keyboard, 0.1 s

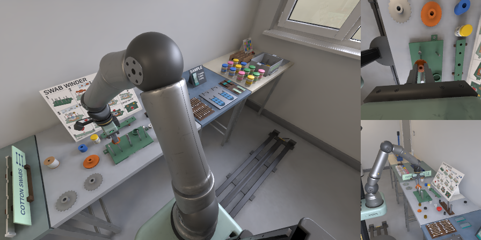R -304 547 392, 0 100 0, -64 0 77, 16. Base. Camera 675, 0 73 68, 100 0 0

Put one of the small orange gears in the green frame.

> f4 x7
